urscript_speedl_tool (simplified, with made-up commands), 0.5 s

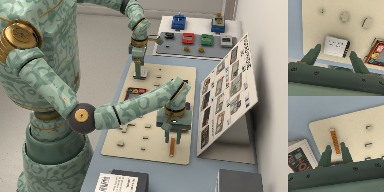R 97 882 877, 0 100 1, -99 0 14, 26. L -18 883 1309, 0 100 0, -16 0 -99, 80. Base. Camera 924, 0 62 78, 100 0 0

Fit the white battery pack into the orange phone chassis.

right: speedl(in_tool([0.000, 0.000, 0.000, 0.00, 0.00, 0.00]), a=5)
right: rq_move(195)
left: speedl(in_tool([-0.002, 0.002, 0.024, 0.00, 0.00, 0.00]), a=5)
left: rq_move(70)
set_base([0.000, 0.000, 0.000])
